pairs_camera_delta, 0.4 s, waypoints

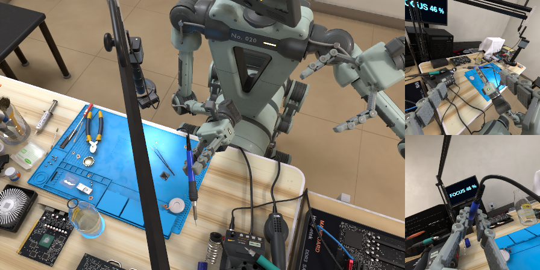R -20 74 754, -41 57 -71, -81 13 57, 15. L 235 -64 656, -86 51 6, -51 -86 8, 116. Camera 821, 0 -56 -83

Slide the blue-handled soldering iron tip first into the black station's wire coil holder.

R: position x=+83 y=-3 z=-49 rotation rx=+13.4 ry=-21.3 rz=+14.9 grip=-15 | L: position x=+0 y=+0 z=+0
